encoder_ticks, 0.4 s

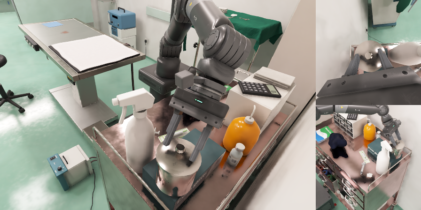R joints 39 44 -2 51 -24 58 46, 632 -591 1093, 12 -57 -81, -98 -21 0, 54. Camera 766 -811 1403, -54 56 -62, 68 73 7
2490,2553,2023,2630,1780,2703,2572,54

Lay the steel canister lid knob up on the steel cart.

2490,2553,2023,2630,1780,2702,2571,0
